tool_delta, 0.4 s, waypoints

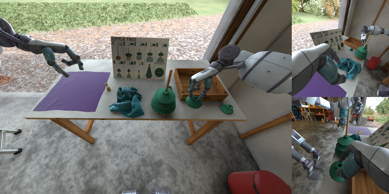R 285 450 358, -6 87 -49, -100 -2 8, 15, tips 22 33 153, 24 82 155, 9 55 79. L -355 304 410, 48 77 -42, -66 -1 -75, 31, tips 21 -22 153, 22 -94 155, 9 -54 93. Base. Head 0 52. Camera 564, 0 78 62, 100 0 0

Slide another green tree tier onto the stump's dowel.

R542565366487500525485t501510498i501490498m500500500 L500500500500500500499t500501500i500500500m500500500
